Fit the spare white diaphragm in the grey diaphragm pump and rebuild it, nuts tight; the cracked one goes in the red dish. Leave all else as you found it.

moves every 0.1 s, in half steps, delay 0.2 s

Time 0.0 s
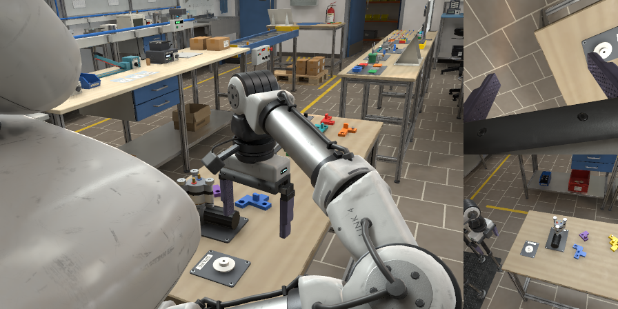C523 R508598404500600501421499561110e540569324

hold
R500496500
R500484500e500484500
R500468500e500466500
R500452500e500452500
R500444500e498450502
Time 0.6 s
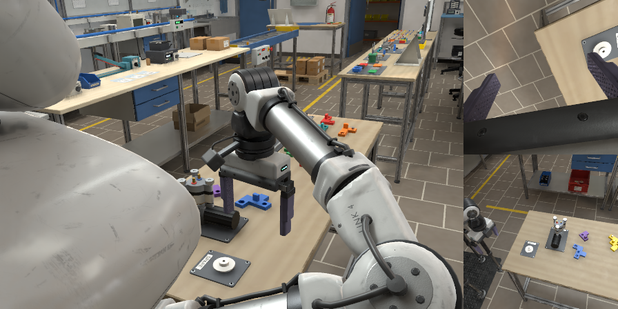C523 R508596404500600501421499561110e540569324

R500448500e498454502
R500456500e500458500
R500458500e500458500
R500460500e500458500
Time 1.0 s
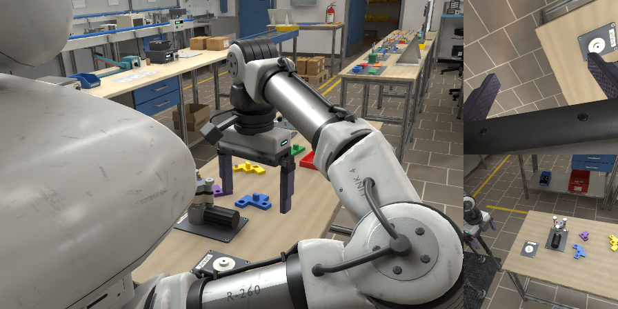C523 R508585404500600501421499561110e540559324

R500460500e500458500
R500458500e500458500
R500462500e502460500
R500474500e502466498
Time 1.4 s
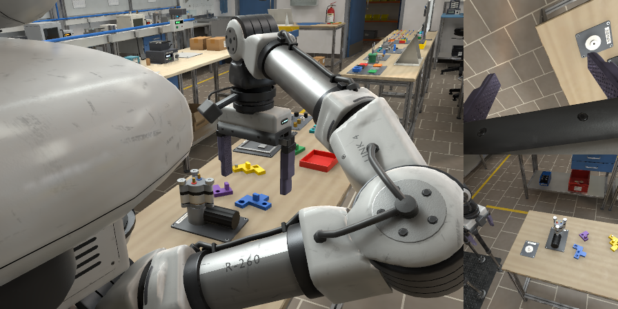C523 R508577404500600501421499561110e540550324

hold
hold
hold
hold
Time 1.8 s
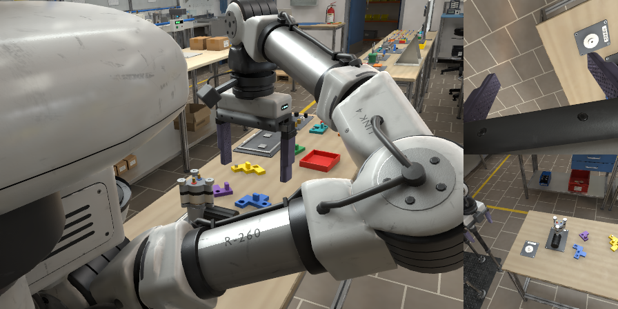C523 R508572404500600501421499561110e540543324

hold
hold
B500502499
B499504498
B498507496
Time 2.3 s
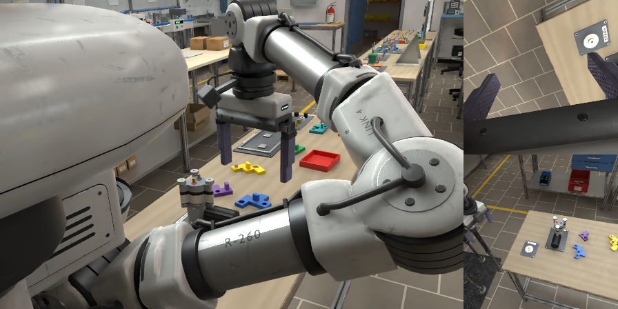C523 R508572404500600501421499561110e540544324

B498509494
B498512492
B497514491
B496517489
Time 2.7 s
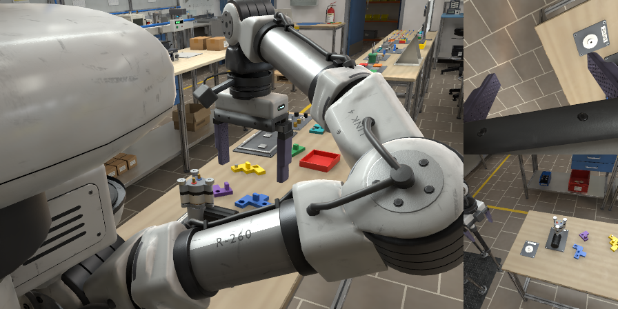C523 R507572404500600501421499562110e538544324

B496520488
B496522486
B495524485
B495526483
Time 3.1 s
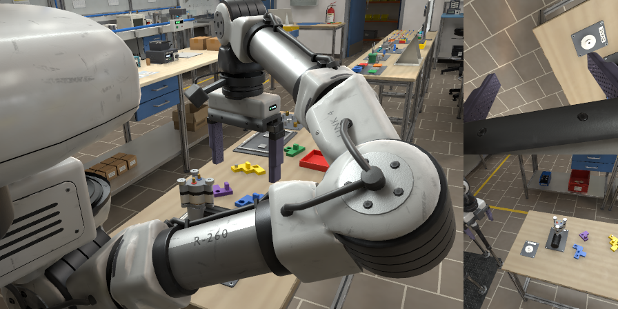C523 R504572405500600501423499564110e533544323

B494529482
B494531481
B493533480
B493535478
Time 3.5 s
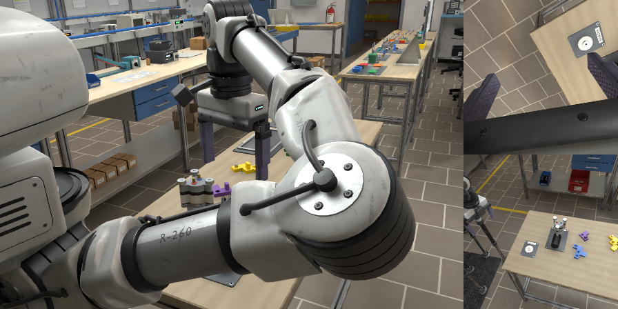C523 R499572406500600501427499568110e525544323

B493537477
B493538476
B492540475
B492541474
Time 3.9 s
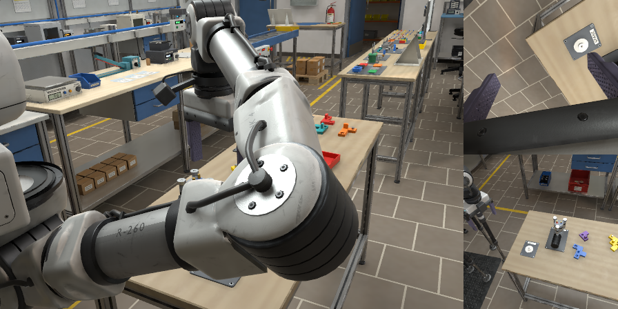C523 R492572407500600501431499572110e513544323

B492543473
B492544472
B491546471
B491547471
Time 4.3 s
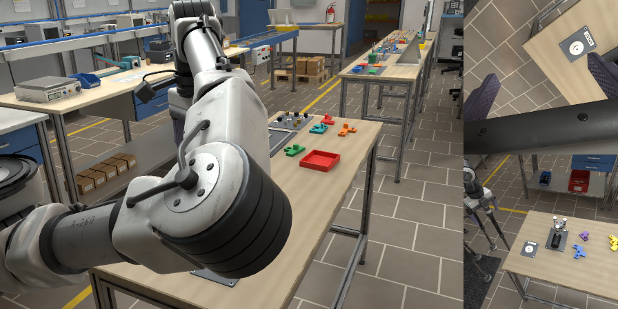C523 R485572410500600501437499577110e500544324

B491547471
B491548470
B491548470
B491549469
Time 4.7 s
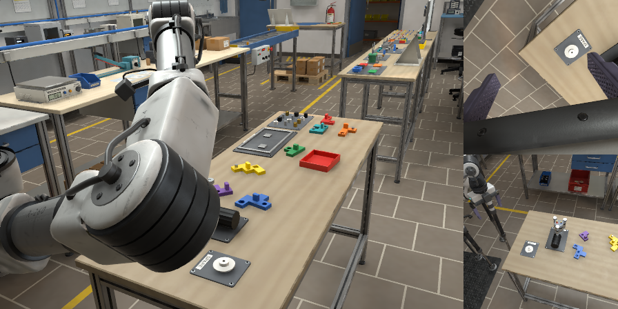C523 R476572414500600501444499583110e481544328

B491549469
B491550469
B491550469
B491549469
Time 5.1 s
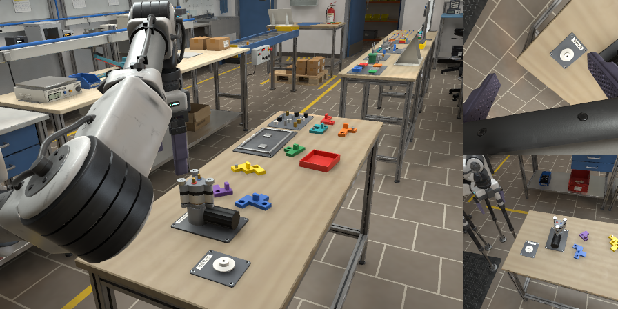C523 R470572417500600501451499587110e470544331

B490549469
B490549470
B491548470
B492547470
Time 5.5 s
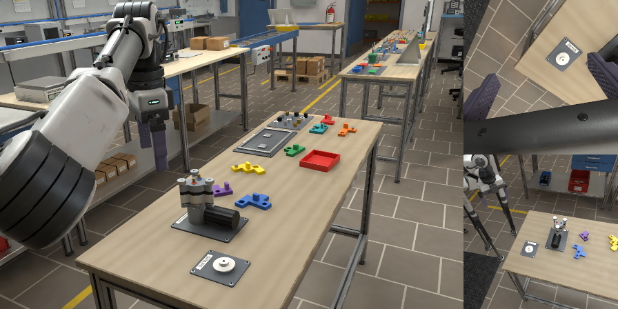C523 R462572422500600501459499591110e455544336

B491547471
B491546472
B491545472
B492543472
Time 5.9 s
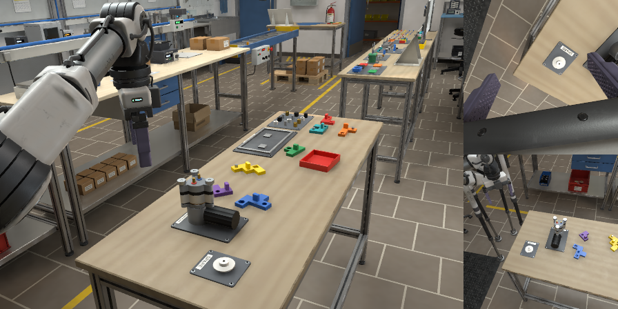C523 R454572429500600501467499594110e437544344

B492542473
B492540475
B492539476
B493537477
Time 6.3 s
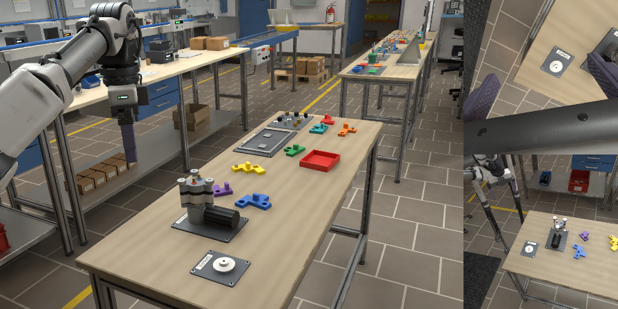C523 R450572433500600501474499597110e428544349

B494536478
B494534479
B494532480
B494529481
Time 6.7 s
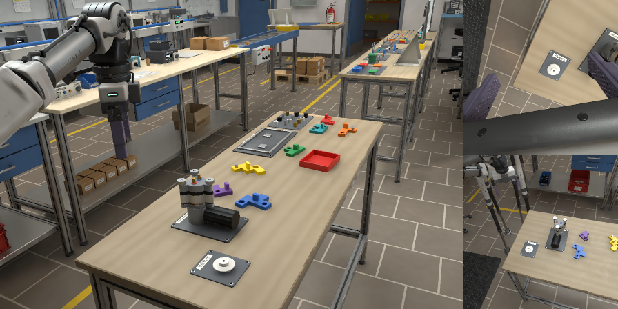C523 R445572438500600501480499598110e418544356

B494527483
B495525484
B495523486
B496520487
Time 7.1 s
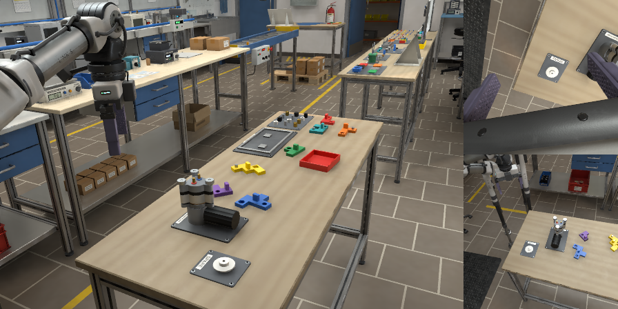C523 R442572442500600501485499599110e410544362

B496518489
B497515490
B497513492
B498510494
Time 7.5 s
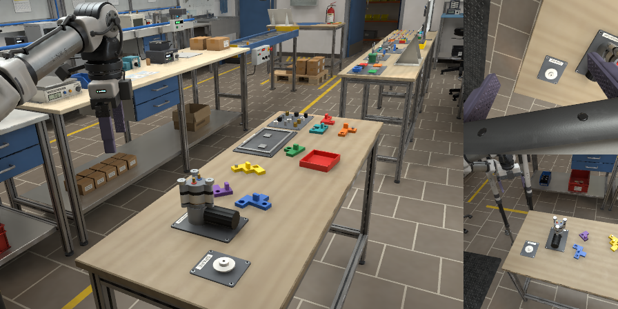C523 R439572445500600501489499599110e404544366

B498508496
B499505497
hold
B500501499
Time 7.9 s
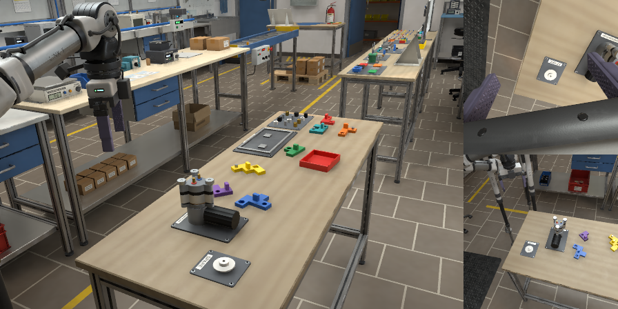C523 R438572447500600501490499600110e402544369

B500502498
B501505497
B501508496
B501511494
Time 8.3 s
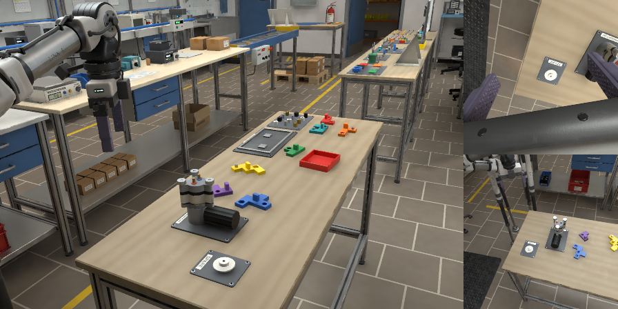C523 R438572447500600501491499600110e401544369

B501513492
B502516491
B502518490
B502520489
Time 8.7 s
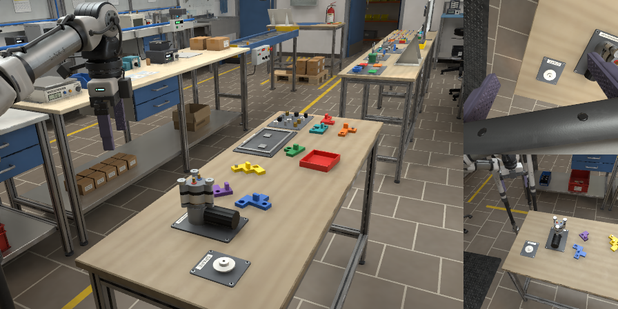C523 R438572449500600501493499600110e400544371

B502522488
B503525486
B503527485
B504529483
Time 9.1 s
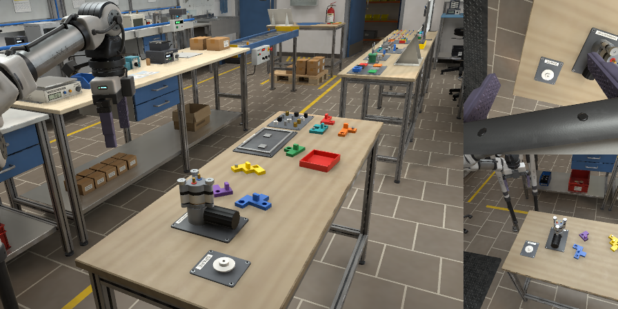C523 R439572453500600501496499600110e398544376

B504531483
B504533481
B504534481
B504536479
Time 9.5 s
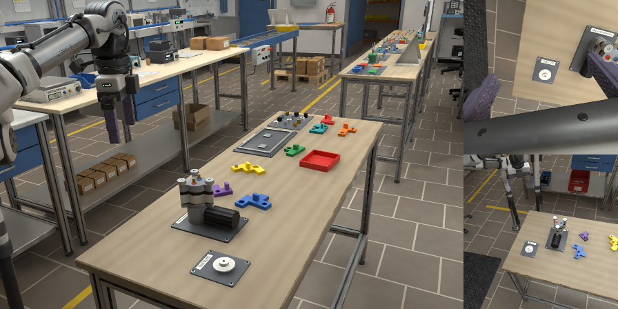C523 R440572458500600501501499600110e396544384

B505538478
B505540477
B505541477
B505542476
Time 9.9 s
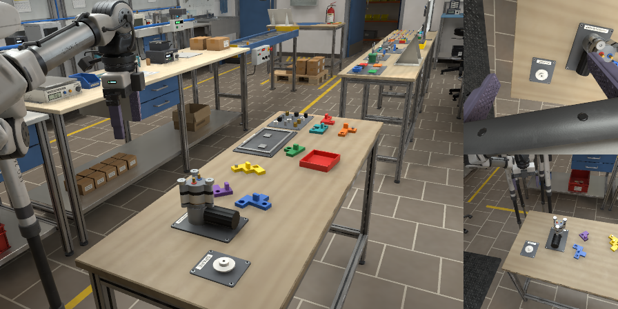C523 R442572465500600501507499600110e393544393

B505544476
B506545475
B506546474
B506546473
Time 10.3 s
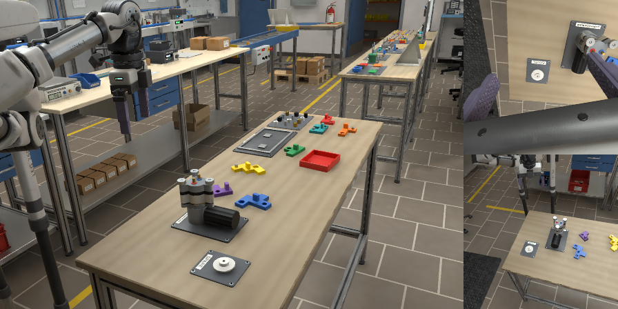C523 R444572473500600501513499599110e391544404

B506547473
B506548473
B506549473
B506549472
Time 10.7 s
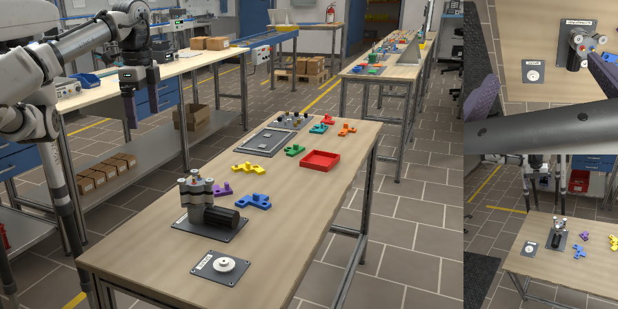C523 R448572481501600501521499598110e389544416

B506549472
B506549472
B506549472
B507549472
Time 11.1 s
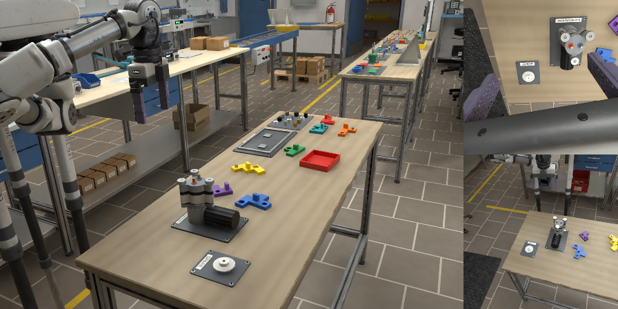C523 R452572489501600501529499596110e388544429

B507549472
B506549473
B506548473
B506547473
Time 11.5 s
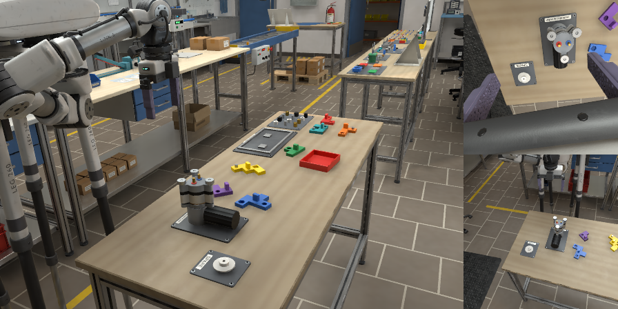C523 R457572497501600501536499593110e389544442

B506546474
B505545474
B505545475
B505544475
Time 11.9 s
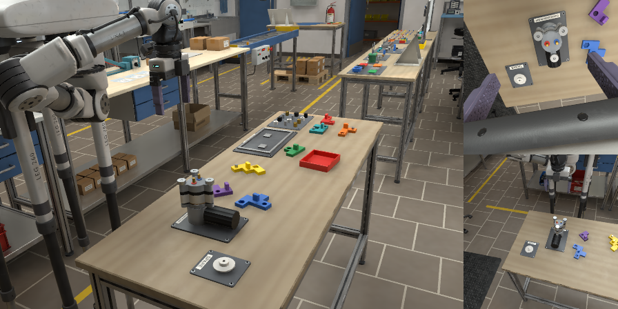C523 R462572504501600501543499590110e390544455

B506542476
B505540477
B505539478
B504538479
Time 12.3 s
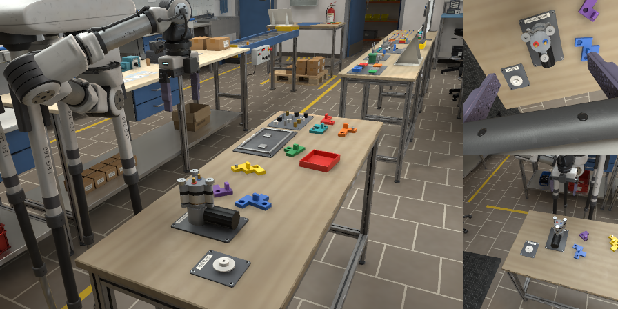C523 R467572511501600500549499587110e392544467

B505536480
B504534481
B504532482
B503530482
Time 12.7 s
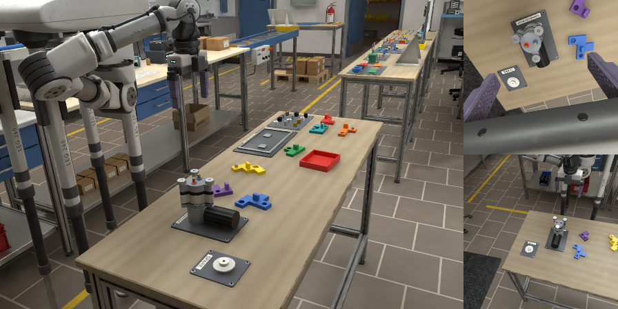C523 R472572516501600500554499584110e394544477

B503528484
B503527485
B503524487
B503522487
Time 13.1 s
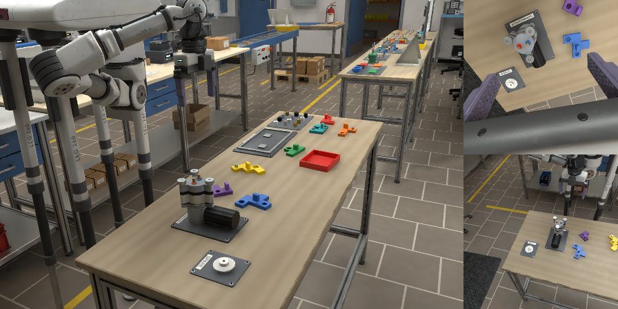C523 R476572520501600500558499581110e397544484

B502519489
B502517490
B502515492
B501513493
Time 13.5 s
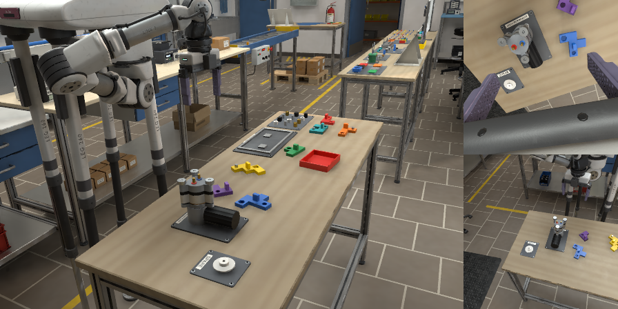C523 R479572523501600500561499579110e399544491

B501510495
B501507496
B501504497
hold
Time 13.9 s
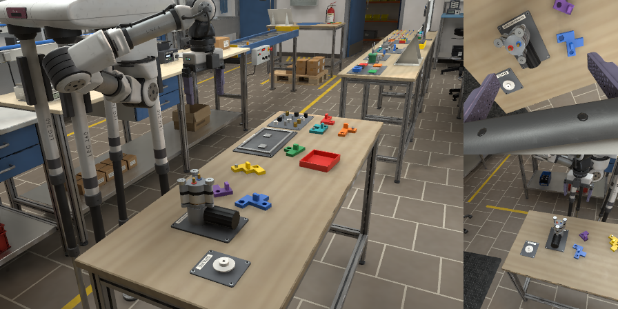C523 R481572524501600500563499578110e400544494

hold
hold
R498520494500516500500
R498540488500534500500
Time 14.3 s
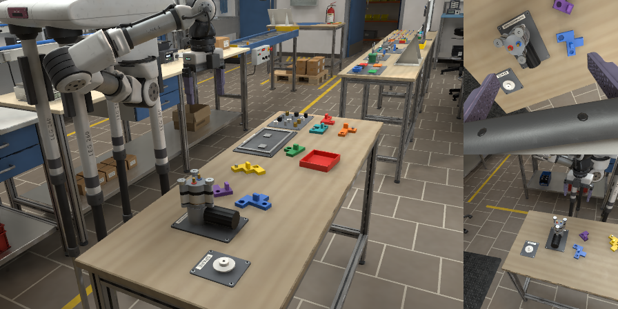C523 R481572524501600500563499578110e400544494

R498556482500554500500
R498564480500568500500
R496568480500580500500e468486517
R496568480498586500500e474484516
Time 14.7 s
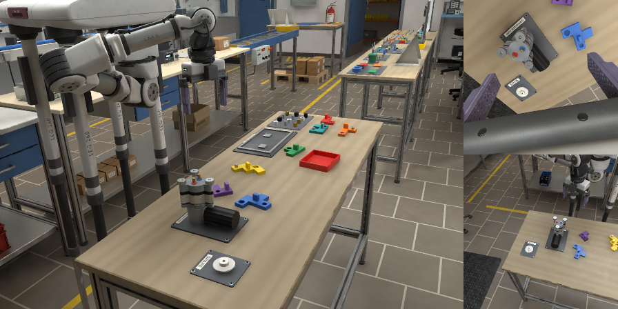C523 R481581521501600500582499558110e397544495

R496568480498588500500e484510502
R498570480500586500500e490518496
R498568478500580500500e490516496
R496562480500572500500e492528492
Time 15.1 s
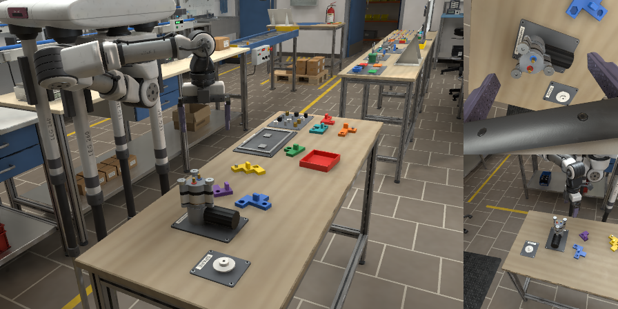C523 R480595517500600500600500501110e392543497

R496552484500554500500e494538488
R498542488500538500500
R500524494498520500500
R500508498
